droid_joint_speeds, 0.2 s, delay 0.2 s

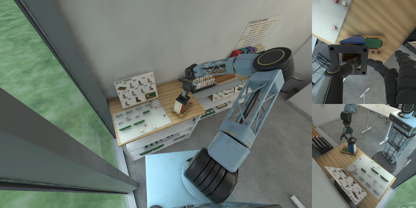R joints 49 64 54 100 113 -53 -101, 729 -150 244, 2 -2 -100, 72 -69 3, 13, tips 0 -19 175, 30 95 177, 0 17 177, -30 95 176. Torso joints 764. Camera 14 195 1087, 60 -6 -80, -10 -100 0

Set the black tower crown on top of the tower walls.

[0.01, 0.00, 0.00, 0.01, -0.01, 0.01, 0.00, 1.00, 0.000, 0.000, 0.000, 0.000, 0.000, 0.000, 0.000, 0.000, 0.000, 0.000, 0.000, 0.000, 0.000]
